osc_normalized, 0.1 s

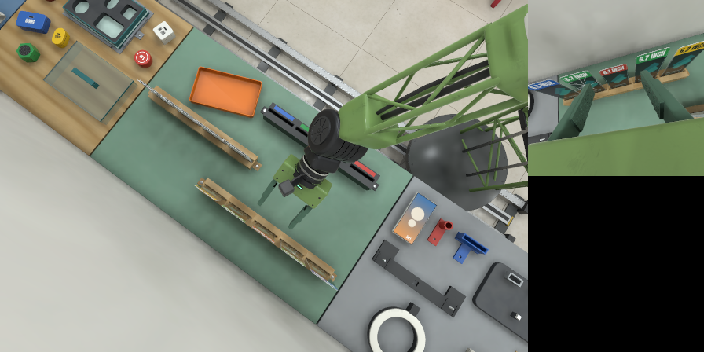R 949 197 1009, 49 55 -68, 75 -66 2, 79. Base. Camera 981 205 1722, -1 -13 -99, -100 7 0

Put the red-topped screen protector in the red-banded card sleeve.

[0.023, 0.045, -0.035, 0.011, 0.002, 0.011, -0.52, 0.000, 0.000, 0.000]
